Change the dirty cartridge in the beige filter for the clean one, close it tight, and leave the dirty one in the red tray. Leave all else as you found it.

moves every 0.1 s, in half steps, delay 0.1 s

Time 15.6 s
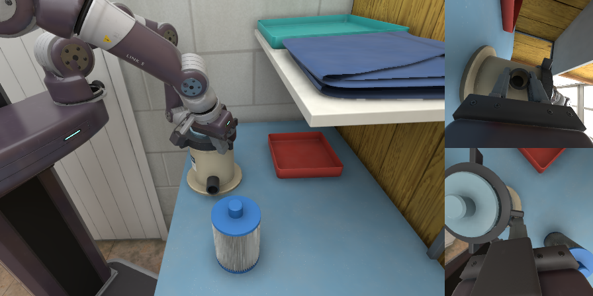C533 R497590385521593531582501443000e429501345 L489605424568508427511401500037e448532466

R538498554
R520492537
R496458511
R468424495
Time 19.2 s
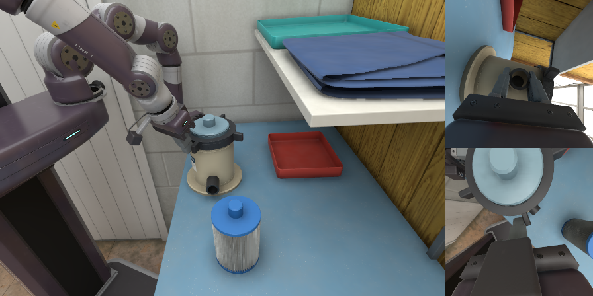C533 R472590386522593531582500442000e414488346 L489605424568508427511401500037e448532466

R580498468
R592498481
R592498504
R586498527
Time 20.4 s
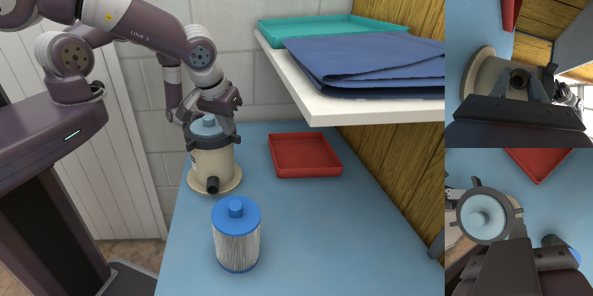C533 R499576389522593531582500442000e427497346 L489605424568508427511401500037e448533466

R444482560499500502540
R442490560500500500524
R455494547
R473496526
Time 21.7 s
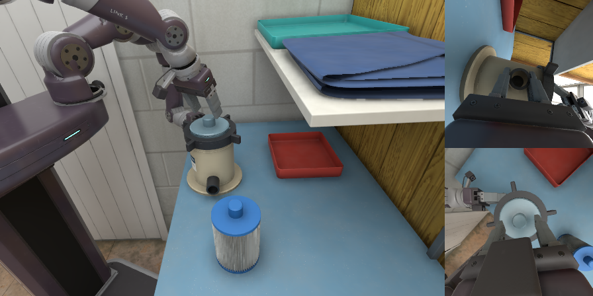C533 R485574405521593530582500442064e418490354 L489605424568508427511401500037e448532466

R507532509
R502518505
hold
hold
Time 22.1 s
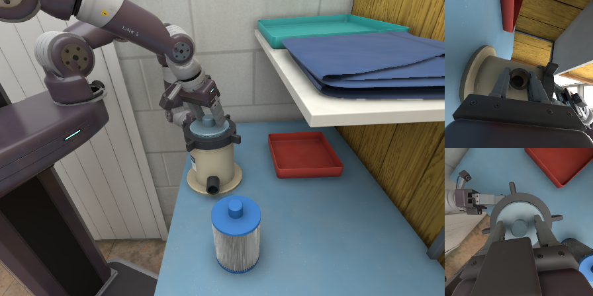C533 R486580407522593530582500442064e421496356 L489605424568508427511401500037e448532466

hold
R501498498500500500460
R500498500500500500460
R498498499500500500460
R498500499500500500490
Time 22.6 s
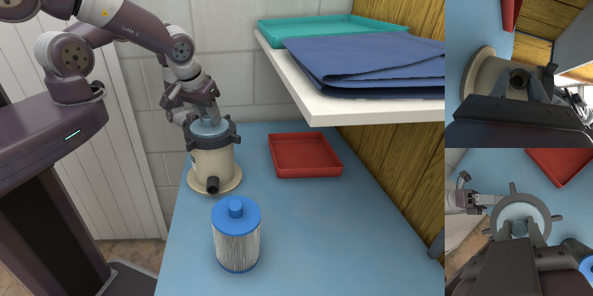C533 R486580407522593530582500442034e421496356 L489605424568508427511401500037e448532466

R499498497500500500490
R499488497500500500490
R499476497
R498468499
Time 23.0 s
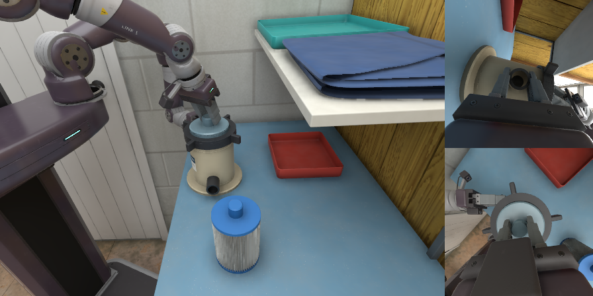C533 R486579407522593530582500442034e421496356 L489605424568508427511401500037e448532466

R498470499
R498480499
hold
R500494500
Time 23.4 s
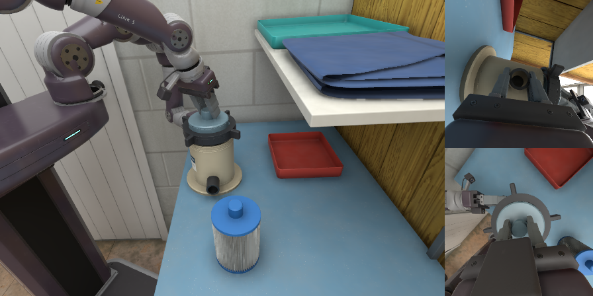C533 R486574407522593530582500442034e420493356 L489605424568508427511401500037e448532466

hold
R498490495 L498502499498500499523
R493466478500502500500
R491440456500506500500 L494498504
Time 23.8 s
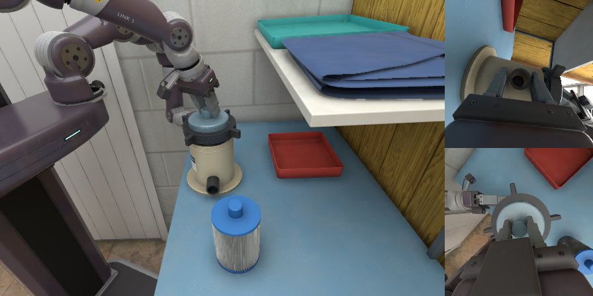C533 R486573407522593530582500442034e420493355 L489606424568507427511401500060e448533466

R483446425500510500500 L467492531
R476468402500514500500 L443486556499498502500
R474482392500516500500 L452468550486488516500
R474486390500518500500 L477450528471476532500
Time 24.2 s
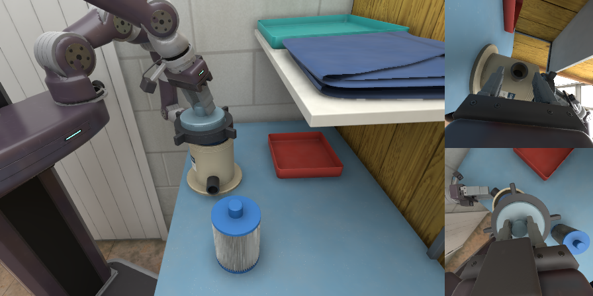C533 R484564391525592529577500436034e414482347 L482604432569507428512401502060e441532471

R477488389499520502500 L493440512464470540500
R478488387499520502500 L499436508464470540500
R476488391499520502500 L500432506462470539500
R476486391498522499500 L499426502460470541500
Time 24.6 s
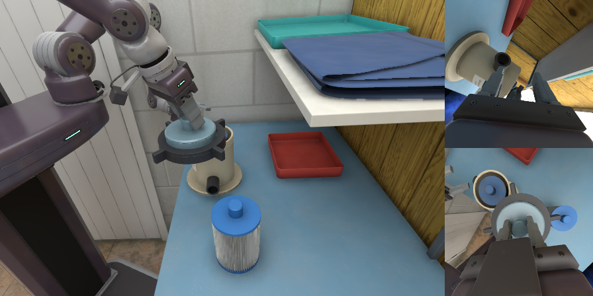C533 R479562368528592526567501426034e407474336 L480592435580513442536412531060e435518473

R475486388497524501500 L500426489460472539500
R475486388497526501500 L500432472460474539500
R475488388500526500500 L498452454458478540500
R477488389500526500500 L494476442456484539500
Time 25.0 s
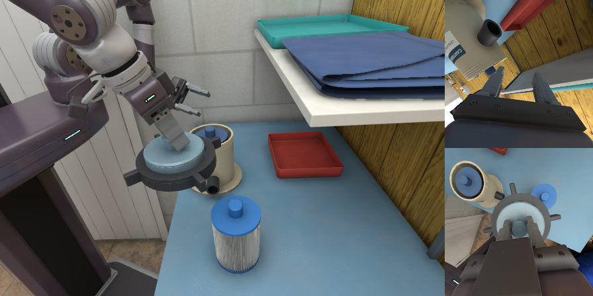C533 R475560346532593520553500415034e400468327 L480577431586523455549439562060e433498467

R477488389499528502500 L493498433455488541500
R476488391497528501500 L491512426457490542500
R477486389498528499500 L490524424460492541500
R475488388498530499500 L490526428465494538500
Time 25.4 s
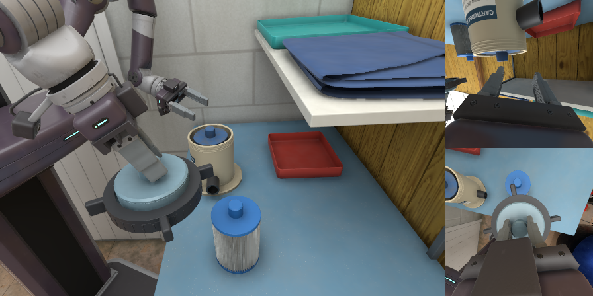C533 R471557323535593514536501407034e394465320 L479578417582534454555479581060e440491458

R475488388499532502500 L491518450477496528500e530502464
R477488396499530502500 L494508475489498513500e511498476
R483490432498518499500 L496500492496500505500
hold
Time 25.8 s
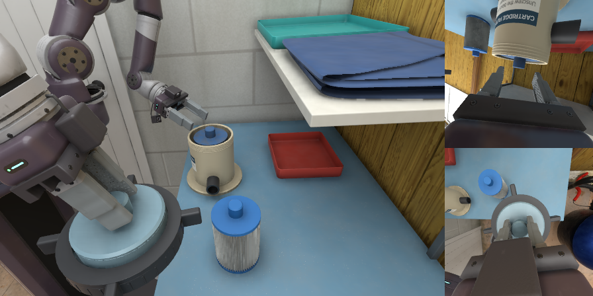C533 R467555302537593507516501401034e389464314 L478581408577541451554500584060e446492451

R495496496 L497498501
Re512486496
hold
hold
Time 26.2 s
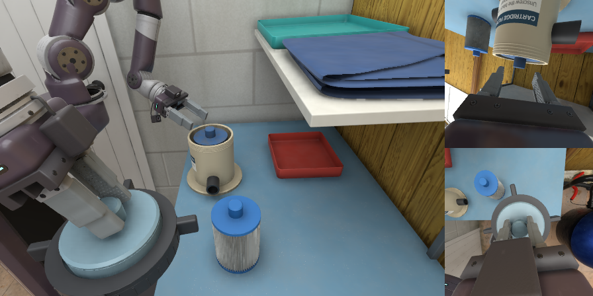C533 R466555301537593505515500401034e389464313 L478581409577541450554501584060e446492451

hold
L496498499
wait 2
L496498500
hold
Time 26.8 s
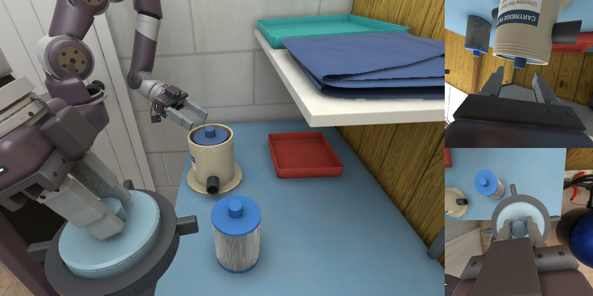C533 R466555301537593506515500401034e389463313 L478581408577541450554500584060e446492451

hold
hold
L515508488
L532516478
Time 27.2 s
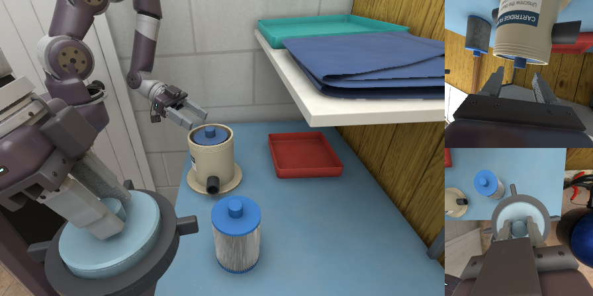C533 R466555301537593506515500401034e389463313 L478581408577541450554500584060e446492451

L541520470
R498498499 L540518472
L532514478
L521508484
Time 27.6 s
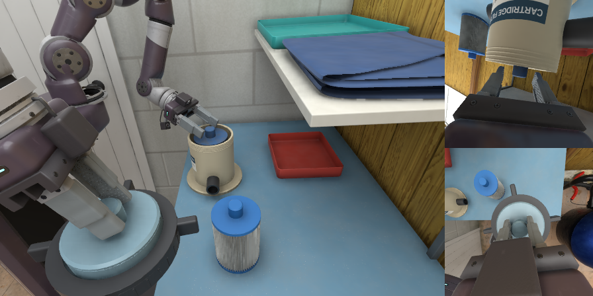C533 R466555301537593506515500401034e389463313 L487586403576541450554501584060e455496443

L507502492
hold
hold
L498498499501500498460
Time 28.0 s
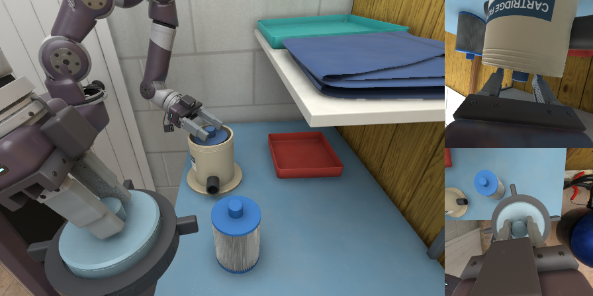C533 R466555301537593506515500401034e389463313 L489587401577541450554500584060e458497439

L498498499501500498460
L498498499500500500460
L498498499500500500490
L496496499500500500490
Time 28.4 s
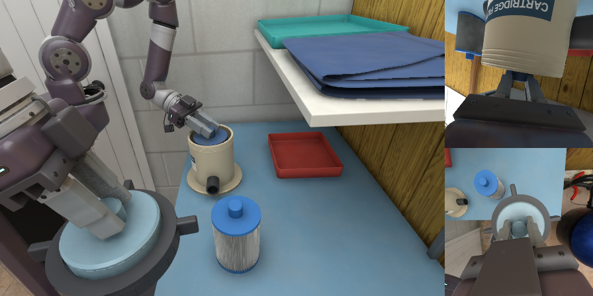C533 R466555301537593506515500401034e389463313 L489587401577541450554500584029e458497439

L496486500500500500490
L497472501
L498464499
L496464499
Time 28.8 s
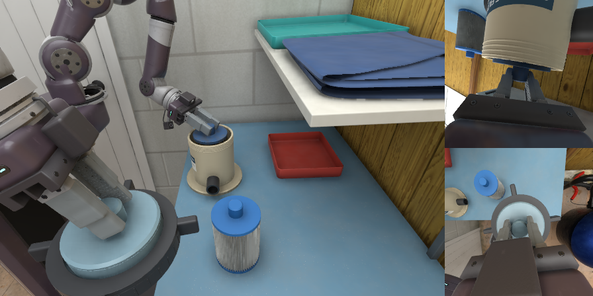C533 R466555301537593506515500401034e389463313 L489583402576541451554500584029e457494438

L496476499
L498488499
hold
hold
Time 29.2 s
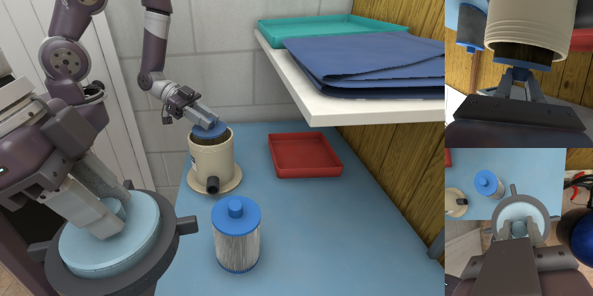C533 R466555301537593506515500401034e389463313 L489580401577541450554500584029e455489437

hold
L496452500
L498406499e425402460
Re505494498 L497384497e394386440
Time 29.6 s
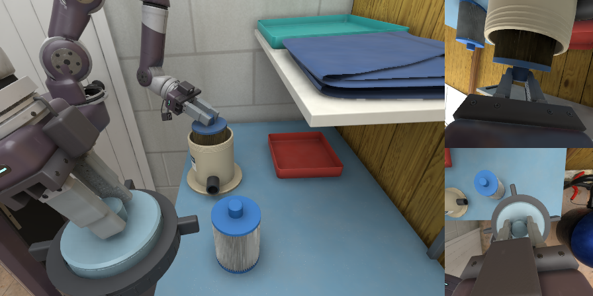C533 R467555301537593505515500401034e389463313 L489574402576542451554501584029e452485436

L497384497e380398432
Re502496501 L501384503e374418432
L510394514499496497500e386438439
L532428546501486498500e438468471
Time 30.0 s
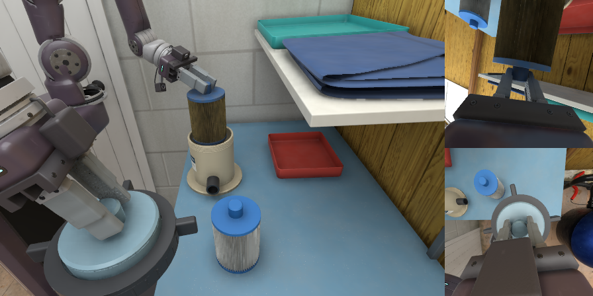C533 R466555300537593506515500401034e389463313 L489551402577542451554501584029e429464423

L553464577501476498500e492492504
L564492594499474497500e523508524
L567504597499474497500e535516532
Re498498499 L568518587501478498500e546528536
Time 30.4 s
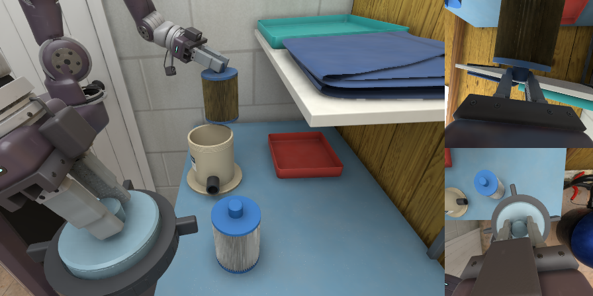C533 R466555301537593506515500401034e389462313 L500545417583541463540500591029e423460421

L571532573500482500500
L570554547
L568570525
L566580507
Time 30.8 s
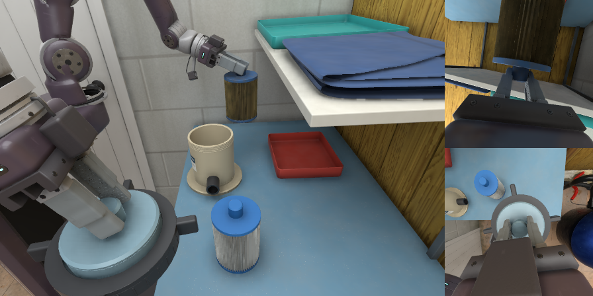C533 R466555301538593506515500401034e389462313 L516554430587540471532501595029e435468430

L566582501502502501500
L569578491502504501500
L576568485500506500500
L584548475500506500500
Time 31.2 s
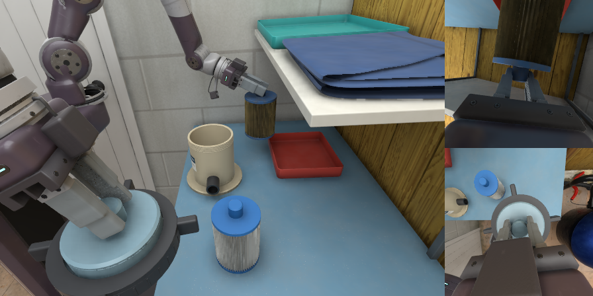C533 R466555301537593506515500401034e389462313 L531571430586541469534500594029e452483435

L592532466500508500500
L596516459500510500500
L588508458500510500500
L555500471503506499500
